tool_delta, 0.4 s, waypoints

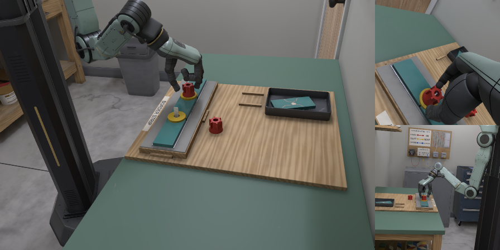R -37 470 887, 0 100 0, 99 0 14, 26, tips 19 26 148, 19 88 150, 8 53 89, -14 49 79. Camera 555, -4 57 82, 100 7 0

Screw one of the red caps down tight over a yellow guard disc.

R502504502500500500500t500500500i500499500m500500500r500500500
